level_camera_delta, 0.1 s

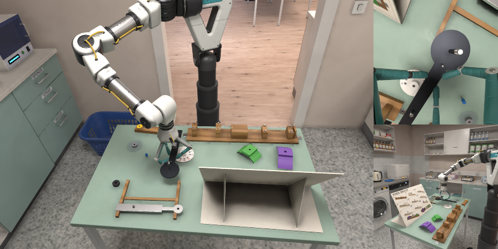R -121 844 764, 0 100 0, -99 0 14, 34, tips 0 -26 167, 19 12 166, -18 11 166. Base. Camera 877, -4 64 77, 100 7 0

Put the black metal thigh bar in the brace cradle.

R547460521501520501485t500508497i499494498m501494499 B500500500
